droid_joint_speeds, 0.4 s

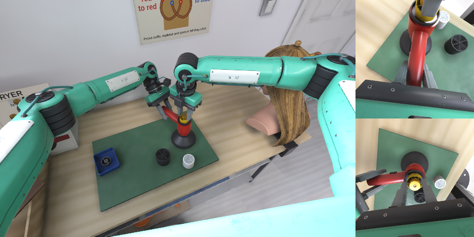R joints 87 32 -93 103 -94 86 -60, 560 -105 183, -1 0 -100, -75 -66 0, 34. L joints 78 6 -94 51 -61 85 78, 638 -43 107, -46 -35 -82, -61 79 1, 31. Torso joints 632. Base. Head -9 49. Camera 134 -12 669, 64 -10 -76, -15 -99 0

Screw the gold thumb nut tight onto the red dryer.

[0.04, 0.00, -0.04, 0.00, 0.03, -0.03, -2.06, 0.87, 0.00, 0.00, 0.00, 0.00, 0.00, 0.00, 0.00, 1.00, -0.002, 0.000, 0.000, 0.000, 0.00, 0.00]
